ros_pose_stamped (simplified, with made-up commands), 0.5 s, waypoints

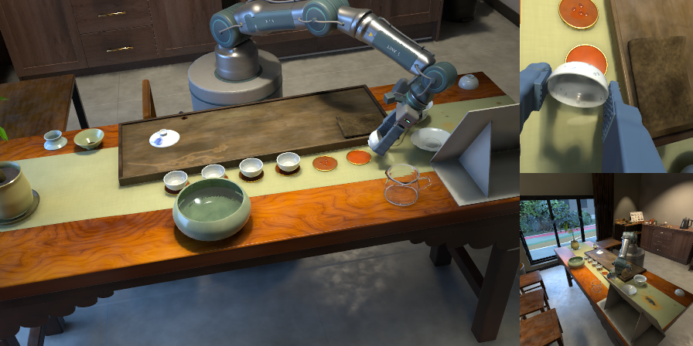R 649 130 30, -41 -41 -81, -75 66 4, 65. Base. Camera 1690 -800 977, -70 36 -61, 50 86 -6
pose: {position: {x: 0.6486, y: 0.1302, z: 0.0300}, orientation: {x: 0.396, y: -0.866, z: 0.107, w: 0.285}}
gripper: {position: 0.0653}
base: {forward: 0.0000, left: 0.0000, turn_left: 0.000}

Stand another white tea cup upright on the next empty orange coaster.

pose: {position: {x: 0.6319, y: 0.0941, z: 0.0545}, orientation: {x: 0.418, y: -0.894, z: 0.040, w: 0.154}}
gripper: {position: 0.0551}
